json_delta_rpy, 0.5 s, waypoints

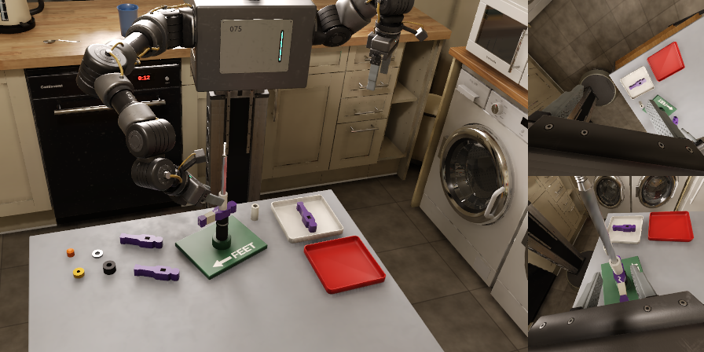R 565 -191 200, -35 68 -64, 89 46 0, 50. L 401 278 428, 0 0 -100, 78 -63 0, 110. Camera 1638 -355 1050, -78 21 -58, 21 97 7

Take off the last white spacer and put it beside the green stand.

{"right": {"position": {"x": -15.3, "y": 31.7, "z": -29.1}, "rotation": {"roll": 0.0, "pitch": 0.0, "yaw": -0.1}}, "left": {"position": {"x": 0.0, "y": 0.9, "z": -0.3}}}
